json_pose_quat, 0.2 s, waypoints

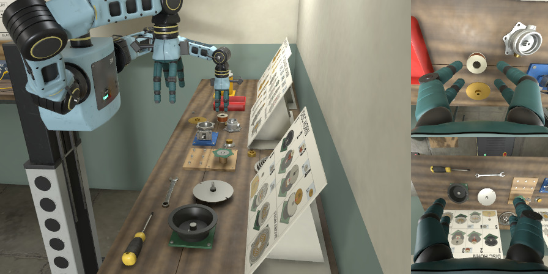R 362 -193 351, 0 0 -100, 0 100 0, 112, tips 19 -66 131, 19 66 131, -19 66 131, -19 -66 131. L 441 464 73, 0 0 -100, 0 -100 0, 57, tips 19 37 131, 19 -37 131, -19 -37 131, -19 37 131. Base. Camera 574 -1128 644, -12 90 -41, 99 12 -3
{"right": {"position": [0.362, -0.193, 0.351], "rotation": [0.000, 0.000, -1.000, 0.000], "gripper": 0.112, "thumb": [0.019, -0.066, 0.131], "index": [0.019, 0.066, 0.131], "middle": [-0.019, 0.066, 0.131], "ring": [-0.019, -0.066, 0.131]}, "left": {"position": [0.441, 0.464, 0.073], "rotation": [0.001, 1.000, -0.001, -0.001], "gripper": 0.057, "thumb": [0.019, 0.037, 0.131], "index": [0.019, -0.037, 0.131], "middle": [-0.019, -0.037, 0.131], "ring": [-0.019, 0.037, 0.131]}, "base": [0.000, 0.000, 0.000]}

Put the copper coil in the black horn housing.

{"right": {"position": [0.362, -0.193, 0.350]}, "left": {"position": [0.441, 0.470, 0.025], "rotation": [0.000, 1.000, 0.000, -0.001], "gripper": 0.058, "index": [0.019, -0.037, 0.132], "middle": [-0.019, -0.037, 0.132], "ring": [-0.019, 0.037, 0.132]}}
